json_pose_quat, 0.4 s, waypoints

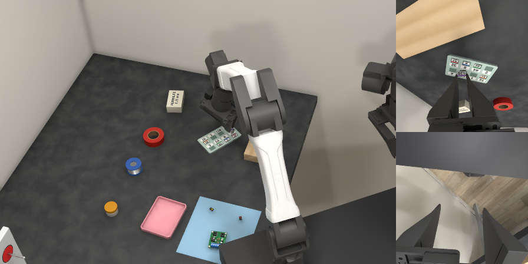R 225 -95 911, -10 -5 -99, 0 100 -5, 75. L 523 270 839, 31 7 -95, -56 82 -12, 15. Camera -657 665 2192, 65 -17 -74, -32 -95 -7
{"right": {"position": [0.225, -0.095, 0.911], "rotation": [0.048, 0.001, -0.999, 0.023], "gripper": 0.075}, "left": {"position": [0.523, 0.270, 0.839], "rotation": [0.161, -0.299, 0.941, -0.014], "gripper": 0.015}}

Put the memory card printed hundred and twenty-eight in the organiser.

{"right": {"rotation": [0.049, 0.001, -0.999, 0.023]}, "left": {"position": [0.550, 0.280, 0.835], "rotation": [0.241, -0.226, 0.944, 0.009], "gripper": 0.014}}
